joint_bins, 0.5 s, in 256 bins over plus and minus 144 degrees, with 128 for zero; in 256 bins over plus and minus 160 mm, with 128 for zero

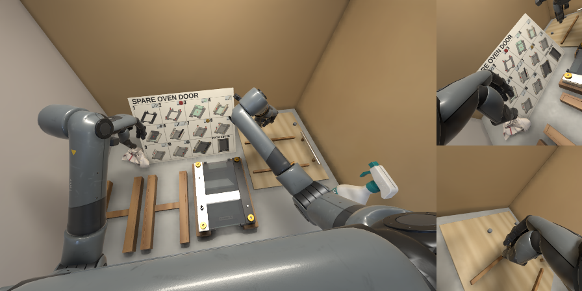R joints 22 17 -21 89 -15 -99 82, 600 -277 101, 1 -2 -100, 47 -88 2, 5, tips 17 35 124, 25 59 125, 6 54 124, -13 42 58. L joints 6 16 -3 130 27 -96 -4, 501 219 198, 0 0 -100, -90 43 0, 25, tips 17 -26 123, 25 -68 124, 6 -68 124, -13 -41 67. Torso joints 745. Base. Camera 122 -10 658, 57 -8 -82, -14 -99 0

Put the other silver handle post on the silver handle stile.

115 132 115 150 127 133 115 0 128 128 128 128 128 128 128 128 128 128 128 128 128 128 128 128 128 128 128 69 128 128 128 128 128 128 128 128 128 128 128 128 127 128 128 128
